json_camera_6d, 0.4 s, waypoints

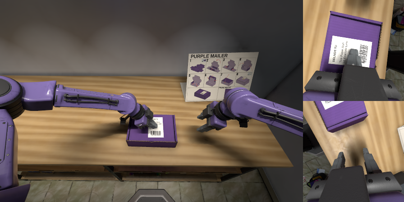R 221 100 572, -26 46 85, 22 -83 52, 50. L 13 124 640, 54 55 63, -3 76 -64, 0. Base. Head 0 50. Camera 663, 0 -64 -77
{"right": {"position": [0.221, 0.100, 0.572], "rotation": [-0.942, -0.317, -0.114, 0.216, -0.828, 0.518], "gripper": 0.050}, "left": {"position": [0.013, 0.124, 0.640], "rotation": [0.840, -0.331, -0.430, -0.029, 0.764, -0.645], "gripper": 0.000}, "base": [0.000, 0.000, 0.000], "head": [0.001, 0.872]}

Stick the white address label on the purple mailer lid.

{"right": {"position": [0.238, 0.096, 0.573], "rotation": [-0.940, -0.329, -0.087, 0.229, -0.801, 0.553], "gripper": 0.050}, "left": {"position": [0.011, 0.152, 0.624], "rotation": [0.841, -0.331, -0.429, -0.029, 0.764, -0.645], "gripper": 0.000}, "base": [0.000, 0.000, 0.000], "head": [0.002, 0.872]}
